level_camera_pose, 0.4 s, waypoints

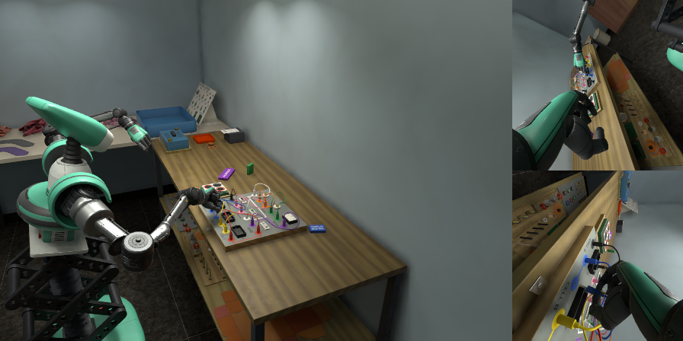R -150 794 1373, 75 64 19, -25 -1 97, 1, tips 18 34 106, 19 56 108, 7 45 63, -10 43 55, -22 42 50. L -549 663 1705, 33 91 25, -59 0 81, 13, tips 18 -27 107, 18 -67 107, 6 -44 74, -10 -40 66, -22 -39 60. Base. Camera 1667, 0 41 91, 100 0 0
R463699593575564519475499597001t500500500i500500500m500500500r500500500l500500500 L363666676533591525441500581013t500500500i500500500m500500500r500500500l500500500 B500500500

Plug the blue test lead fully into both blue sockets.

R463699593574564519476500597000t501507497i502492495 L362666677533591525441499581013
